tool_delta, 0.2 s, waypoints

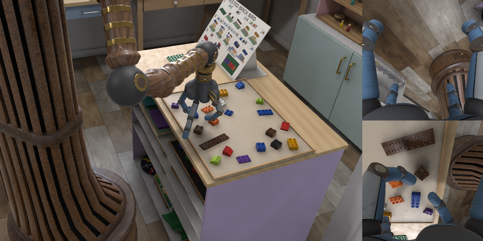R 118 924 1183, 0 100 0, -92 0 38, 42, tips 0 -31 163, 146 0 157, 0 30 163, -146 0 157. L -675 1146 1787, 0 100 0, 86 0 51, 195, tips 0 110 179, 110 0 179, 0 -110 179, -110 0 179. Base. Camera 1787, 3 62 78, 100 -5 0

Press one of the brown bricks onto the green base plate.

R500498515501500499499t500499499i500500500m500500500r500500500 L500500500 B500500500
